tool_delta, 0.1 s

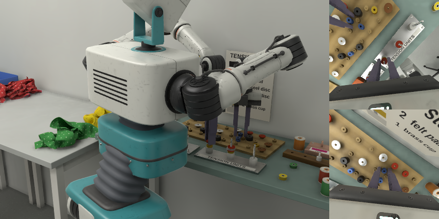R 289 558 1353, 0 100 0, 98 0 -19, 26. L 158 527 1220, 0 100 0, 23 0 -97, 24. Base. Camera 585, 0 33 95, 100 0 0

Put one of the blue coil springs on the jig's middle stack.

R500500503500500500500 L500500508500500500494 B500500500
